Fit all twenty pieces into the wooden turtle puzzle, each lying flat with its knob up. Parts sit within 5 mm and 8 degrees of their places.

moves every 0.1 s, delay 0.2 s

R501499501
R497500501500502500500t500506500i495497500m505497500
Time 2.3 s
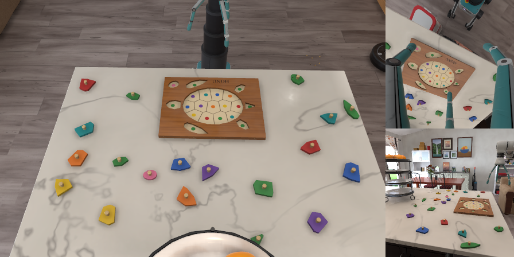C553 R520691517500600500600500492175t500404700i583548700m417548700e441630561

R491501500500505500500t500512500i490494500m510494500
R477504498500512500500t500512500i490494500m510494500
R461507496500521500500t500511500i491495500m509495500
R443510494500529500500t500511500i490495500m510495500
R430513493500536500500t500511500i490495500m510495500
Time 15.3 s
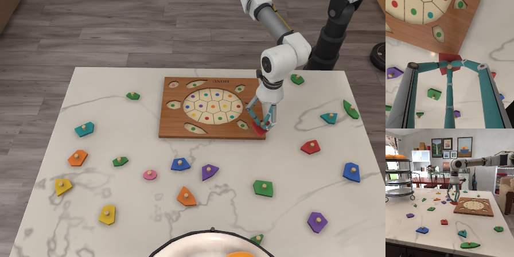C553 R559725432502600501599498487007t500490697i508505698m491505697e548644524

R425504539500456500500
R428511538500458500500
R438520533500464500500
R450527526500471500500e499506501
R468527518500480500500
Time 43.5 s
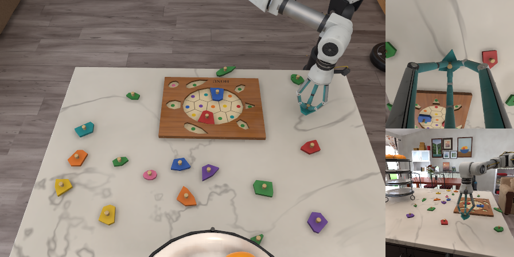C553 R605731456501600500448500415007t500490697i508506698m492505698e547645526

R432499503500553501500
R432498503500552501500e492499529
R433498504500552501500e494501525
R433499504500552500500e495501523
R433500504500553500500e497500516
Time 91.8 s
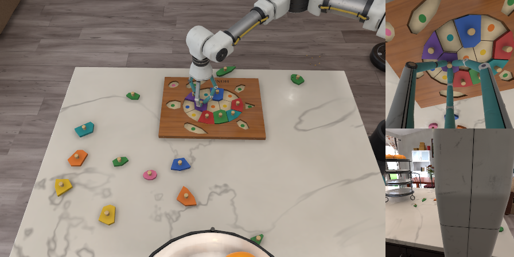C553 R508741469502600496569496427013t500486697i511507698m490507698e591649511

R508485478500502500500i507504501
R512485464501503500500e494499489
R518487446501505500500m499500500
R522490432501506500500
R525494423501507500500
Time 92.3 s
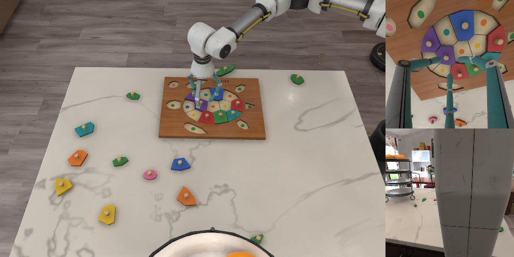C553 R510734464502600496567496426049t500469699i527515700m473516700e591647511

R526497419501507500500e481500465
R527499418500507501500e480503462
R527499418500507501500e480504458
R527499418500507500500e480502453
R527499418500508500500e479503447
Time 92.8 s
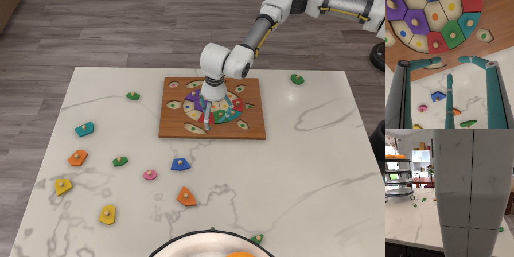C553 R519732435501600498561498421049t500469699i527515700m473516700e585646501

R527499418500508500500e481502444
R527499418500507500500e483502440
R527499418500507500500e485501436
R527499418501507500500e489501433
R527499418501507500500e492501430
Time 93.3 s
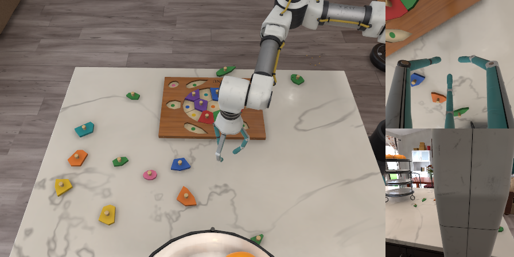C553 R529733402500600499552499415049t500469699i527515700m473516700e578647482

R526499419500507501500
R526499419500507501500
R527500420500508501500
R527502421500508500500
R526505424500507500500
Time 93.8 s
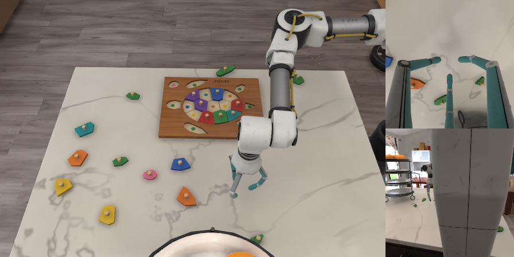C553 R539733373500600500544500410049t500469699i527515700m473516700e575647455

R522510435500506500500
R518514449500505501500e517503441
R512514468
R507510482
R503505494
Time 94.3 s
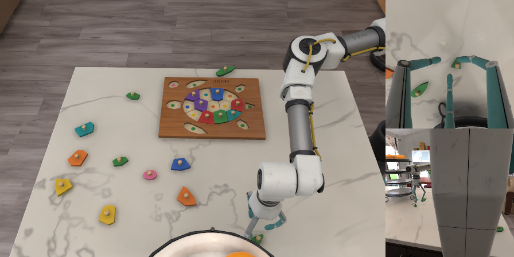C553 R548735342500600501535501406049t500469699i527515700m473516700e580648427

hold
hold
hold
hold
hold
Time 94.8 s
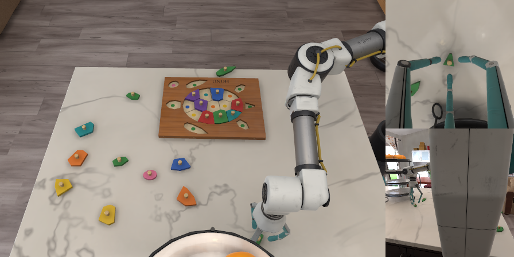C553 R550739336500600501533501406049t500469699i527515700m473516700e582648422

hold
R502498503
R502498504
hold
R501498503
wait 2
R501503502t500505500i495498500m505497500
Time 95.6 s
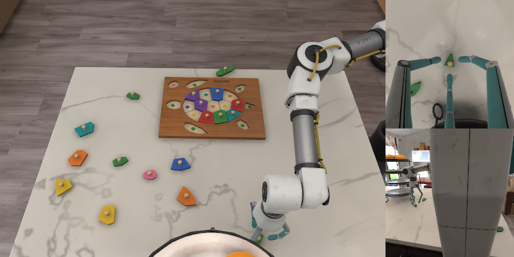C553 R550739336499600500533501406049t500469699i527515700m473516700e582648423

R501508501500500499500t500510500i491495500m509495500
R501511501t500512500i489494500m511494500
R502510501t500512500i489494500m511494500
R502506501499500500500t500511500i490494500m510494500
Rt500507498i490494497m510494497
Rt500501500i499499500m501499500
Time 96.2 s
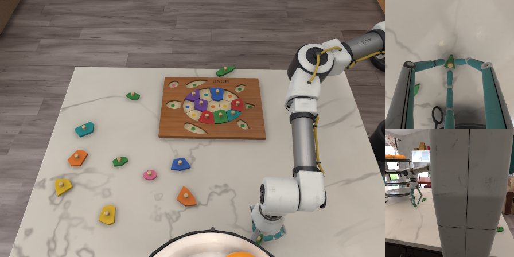C553 R550743336500600501533501406024t500482699i516509700m484509700e582649422

Rt500502500i497498499m503498499
Rt500511497i487493495m513493495
R501496502t500521492i474485488m526485488
R501487502t500525489i469482483m532482483
R501474503500501500500t500521491i472484486m528484486
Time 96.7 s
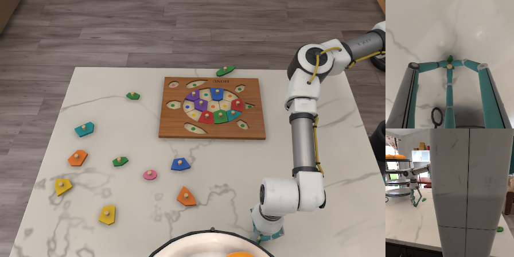C553 R550744336500600500533500406009t500489699i509505699m490505699e582649422

R500459510500506500500t500518493i475486488m525485488
R499450520500513500500i476486488m524485488
R497455537500524500500t500517494
R495467553500533500500t500516494i476486489m524486489
R493482566501542500500
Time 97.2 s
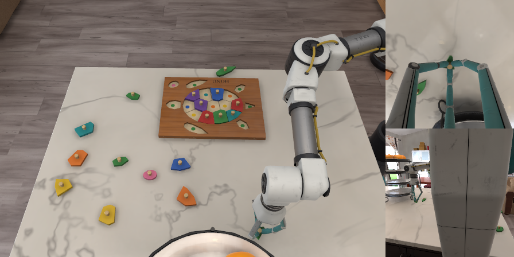C553 R550731339500600500526500403007t500490698i509505699m491506699e581647426

R492491574501548500500
R492496578501551499500i477487489m523487489
R491497579500552499500t500516494
R491498579500552499500t500515494i478487489
R491498579500552500500
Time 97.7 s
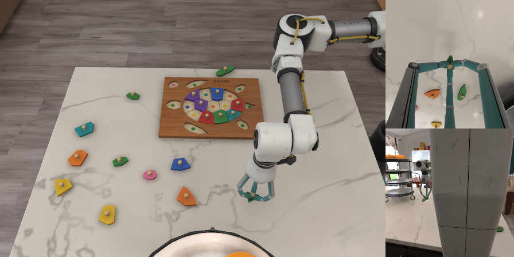C553 R546726363500600500473500404008t500490698i509505699m491505699e575646452

R492498579501552500500
R492498579501552500500t500516494i477487489m524486489
R493499574500548499500
R493499565500543499500t500517494i476487489m525486488
R495499550500533499500
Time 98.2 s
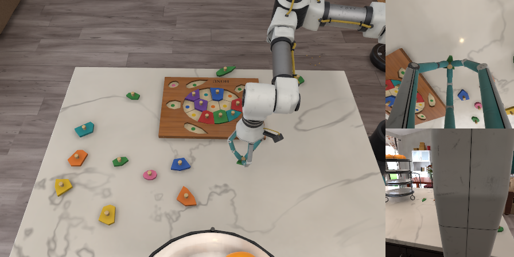C553 R542725397500600500412500452008t500490698i509505699m491505699e578645480

R497498534501523500500
R499498519501513500500t500516494m523486489
Re502526505
Ri477488489e500527501
R501499501e500527500
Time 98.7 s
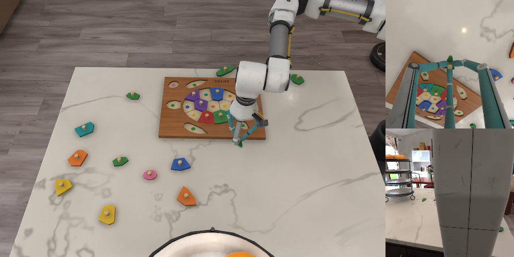C553 R539725414500600500401500488008t500490698i508505699m491505699e583642496

hold
Re499523499
Re499521499
Rm524486488
hold
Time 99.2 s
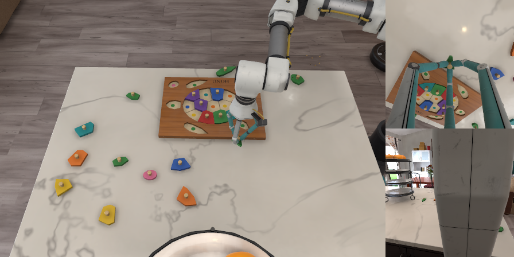C553 R539725415500600500401500489008t500490698i508505699m490505699e583644496

hold
Re500512498 B499500502
Re500514498 B494502507
Re500514498 B487504515
Re500512498 B480506524
Re499512498 B473507532
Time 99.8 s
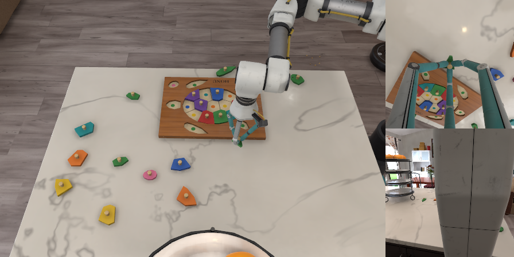C553 R540725414501600500401501488008t500490698i508505699m491505699e583646496

B466508539
B460509546
B454511553
B448512560
B443512566
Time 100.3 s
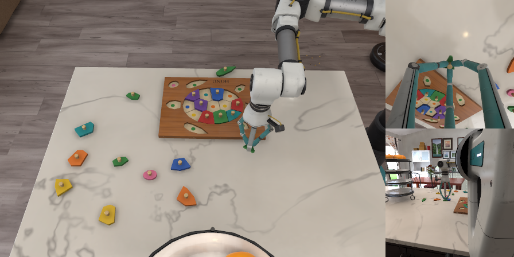C553 R550725407500600500403500476008t500490698i508505699m491505699e583646494

Re499512498 B440513571
Ri476487489m525487488e499512498 B436514575
B432514578
B430514581
Re500512499 B429514583
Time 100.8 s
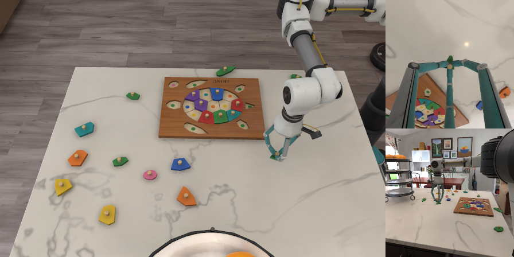C553 R573725398500600501412501453008t500490698i508505699m491505699e583646490

Re500512499 B427515584
B426515585
R500499501499500500500e500511498 B427515584
Rt500515495i476488489 B429514583
B431514581
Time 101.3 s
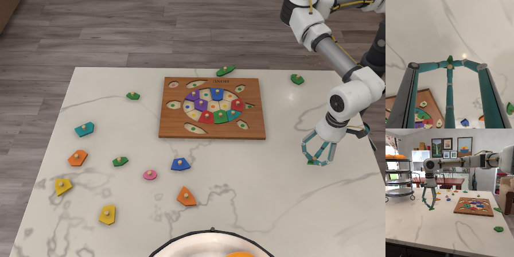C553 R603725395500600501430501429008t500490698i508505699m491506699e585646486

B433514578
B436514574
Ri477489489m523487489 B440513570
B444512565
Rt500514495i478489490 B449511559
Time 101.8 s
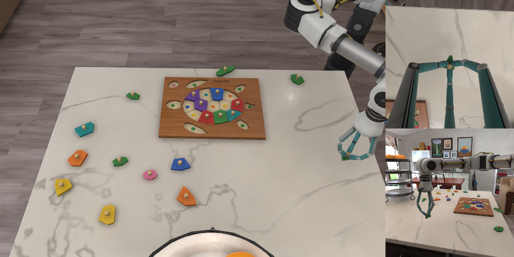C553 R631725400500600500454500411008t500490698i508505699m491505699e587649482

B455510553
B461509546
B467508538
B474507530
B481505523
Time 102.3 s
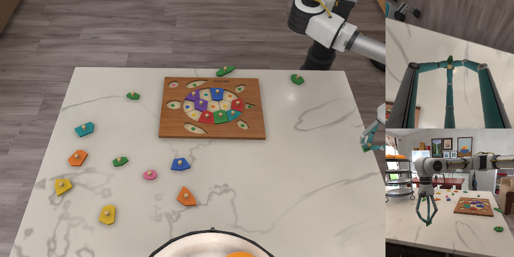C553 R649725409500600500473500404008t500490698i508505699m491505699e590648480

B488503515
B494502507
R501499501 B494501501
B486500500
B475500500
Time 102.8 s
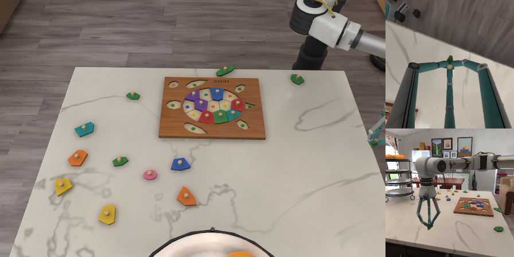C553 R656725413500600500481500402008t500490698i508505699m491505699e591648480

B464501500
B454502501
B445502501
B439502501
B435502501
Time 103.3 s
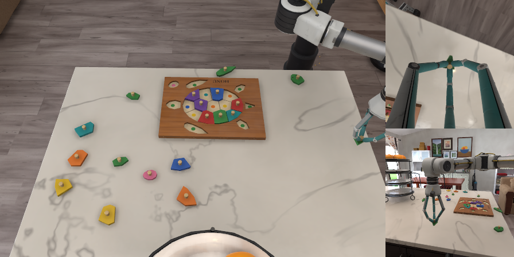C553 R642726417500600500481500402008t500490698i508505699m491505699e576648484

B432502501
B431502501
B433502501
B436501501
B441501501
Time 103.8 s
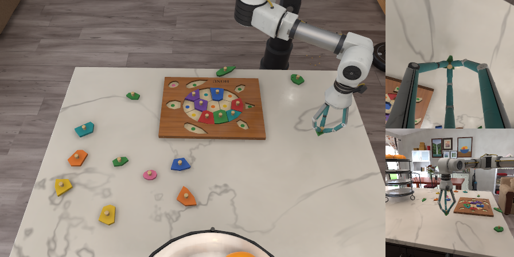C553 R609725426500600500481500402008t500490698i508505699m491505699e544648493

B448501501
B457502501
B467501501
B478501500
B489500500
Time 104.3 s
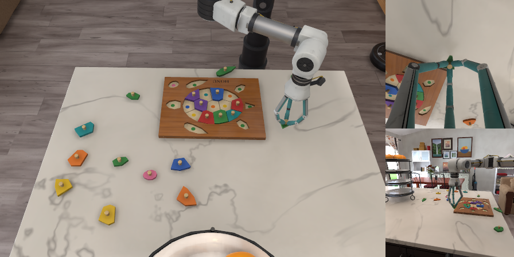C553 R581725434501600500482500402008t500490698i508505699m491505699e516648500

hold
hold
hold
hold
hold
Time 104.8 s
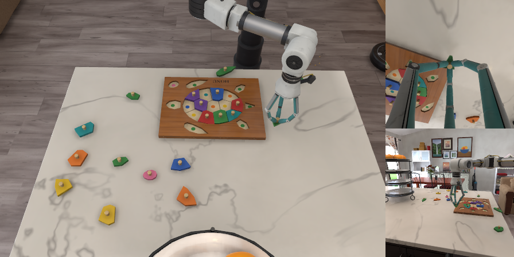C553 R576725435500600500482500402008t500490698i508505699m491505699e510649502

B496500499
B489499497
Rm524488489 B479498495
B468497492
B458496489
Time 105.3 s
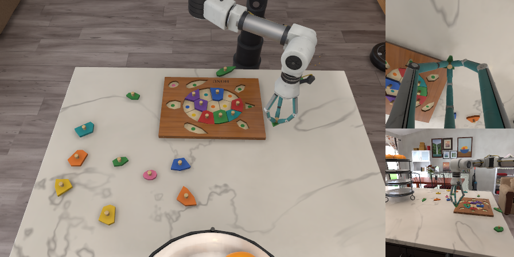C553 R575725436500600500481500402008t500490698i508505699m491505699e508648502

B450496487
B444495485
B438495484
B433495483
B430495482
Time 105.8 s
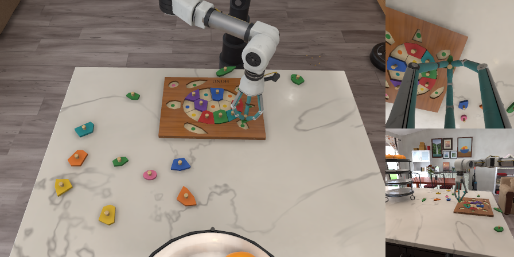C553 R548725439500600500478500402008t500490698i508505699m491506699e481648509

B430494481
Rt499513496 B431494481
B433495482
B436495483
B442495485
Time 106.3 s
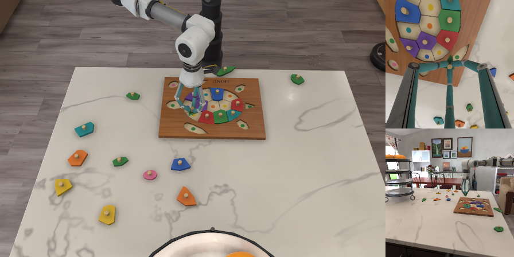C553 R500725448500600500471500404008t500490698i508505699m491506699e437648522

Rt499512496i479490491m522488490 B449496487
Rt499512496i480490491m521489490 B456497488
Rt499511496 B465497490
Rt499511496 B475497493
B486498496
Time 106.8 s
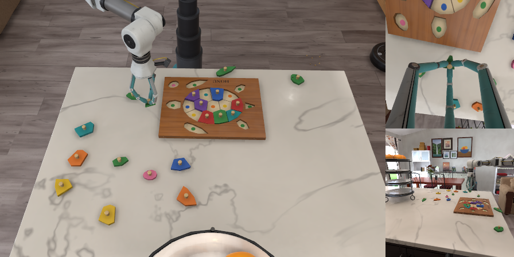C553 R457725458500600500466500406008t500489699i508505699m491505699e403648534

hold
Rt499512496i479490491m522489490
hold
hold
hold
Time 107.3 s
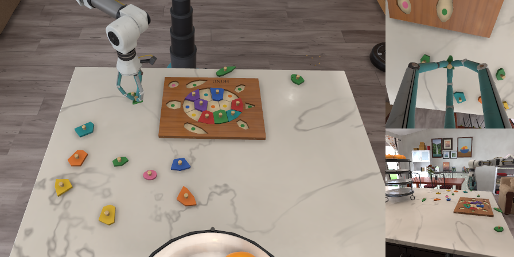C553 R447725461500600500464500407008t500489699i509505699m491505699e394648538

hold
R508499501
R517499502500500501500
R535499503
R552498504499500502500
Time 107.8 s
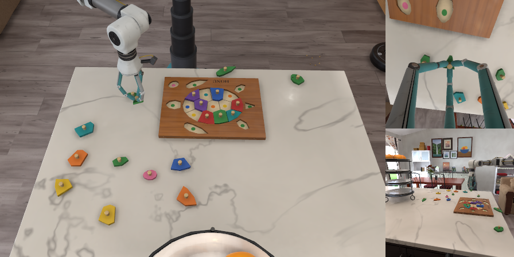C553 R448725461500600500464500407008t500489699i509505699m491505699e395648537

R570498506499500503500e533500464
R582498507499500503500e542500459
R588499507499500503500e551501455
R591499507499500503500e558499455
R591499507499500503500t499512496i480491491m520488490e563499456
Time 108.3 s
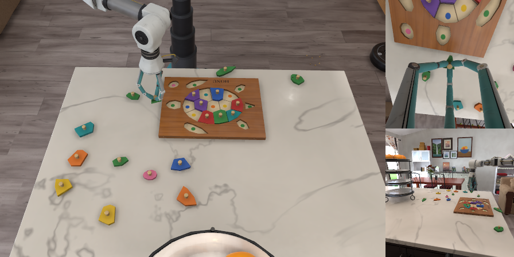C553 R468725462497600499464498407008t500489699i509505699m491505699e404648527

R592498508499500503500
R592498508499500503500
R591499508499500503500
R591499508499500503500
R590500508499499503500
